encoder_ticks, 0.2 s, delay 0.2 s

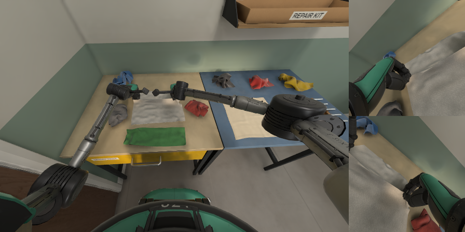R joints 74 19 -90 78 25 -58 74, 625 2 822, 18 2 -98, 98 8 18, 0, tips 16 46 121, 21 59 125, 4 56 124, -13 53 122, -28 56 109. L joints 29 20 -18 92 8 -62 24, 622 215 823, 18 1 -98, -98 -6 -18, 0, tips 15 -51 119, 21 -57 125, 4 -53 123, -13 -51 122, -28 -53 109. Torso joints 255. Base. Head 0 46. Camera 128 0 1300, 61 0 -79, 0 -100 0
2894,2269,1028,2939,2329,1393,2892,0,16,46,121,21,59,125,4,56,124,-13,53,122,-28,56,109,2374,2277,1839,3093,2136,1338,2326,0,15,-51,119,21,-57,125,4,-53,123,-13,-51,122,-28,-53,109,255,0,0,2048,2048,2571

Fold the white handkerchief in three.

2896,2286,1031,2980,2311,1372,2907,0,18,66,110,20,43,119,4,51,121,-13,53,122,-28,56,109,2356,2285,1845,3130,2132,1331,2332,0,16,-47,123,21,-50,125,4,-51,125,-13,-51,121,-27,-53,109,255,0,0,2048,2048,2572
